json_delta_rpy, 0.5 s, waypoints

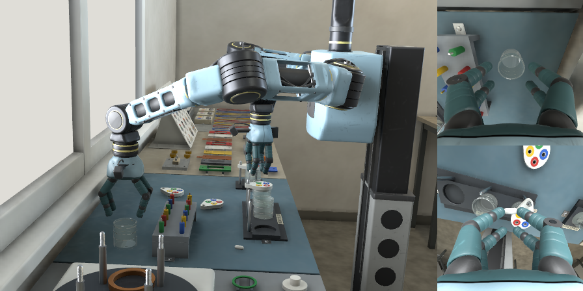R 260 20 934, 0 0 -100, 33 -94 1, 18, tips 19 -16 131, 19 18 131, -19 13 129, -19 -13 129. L 563 317 894, 0 0 -100, 100 8 0, 57, tips 19 37 131, 19 -36 131, -19 -36 131, -19 37 131. Base. Camera 227 1422 1313, 10 -97 -22, -99 -11 3

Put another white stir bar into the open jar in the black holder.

{"right": {"position": {"x": -41.6, "y": 54.7, "z": -48.3}, "rotation": {"roll": 0.4, "pitch": 0.0, "yaw": 0.5}, "grip": 0.03, "thumb": {"thumb_x": 0.0, "thumb_y": 3.3, "thumb_z": -0.9}, "index": {"index_x": 0.0, "index_y": -4.8, "index_z": -1.4}, "middle": {"middle_x": 0.0, "middle_y": 0.5, "middle_z": 0.2}, "ring": {"ring_x": 0.0, "ring_y": 0.1, "ring_z": -0.1}}, "left": {"position": {"x": 0.0, "y": 0.2, "z": 0.0}, "thumb": {"thumb_x": 0.0, "thumb_y": 0.6, "thumb_z": 0.2}, "index": {"index_x": 0.0, "index_y": -0.4, "index_z": 0.0}, "middle": {"middle_x": 0.0, "middle_y": -0.3, "middle_z": 0.0}, "ring": {"ring_x": 0.0, "ring_y": -0.1, "ring_z": 0.1}}, "base": {"forward": -0.2, "left": 0.0, "turn_left": 0.0}}
